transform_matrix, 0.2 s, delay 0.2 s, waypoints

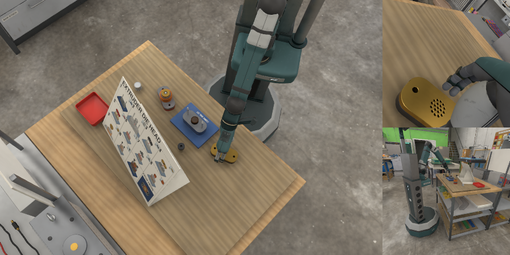R 571 -39 849, 1 5 -100, 99 -17 0, 69, tips 15 4 124, 21 88 125, 4 89 125. Base. Camera 1040 -69 2137, -38 -9 -92, -27 96 1
matrix: 0.171 0.985 0.008 0.571 0.984 -0.172 0.045 -0.039 0.046 0.000 -0.999 0.849; gripper: 0.069; thumb: 0.015 0.004 0.124; index: 0.021 0.088 0.125; middle: 0.004 0.089 0.125
base: 0.000 0.000 0.000

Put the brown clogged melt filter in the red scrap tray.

matrix: 0.281 0.960 0.003 0.541 0.959 -0.281 0.027 -0.103 0.027 -0.005 -1.000 0.900; gripper: 0.067; thumb: 0.015 0.006 0.124; index: 0.021 0.087 0.125; middle: 0.004 0.088 0.125
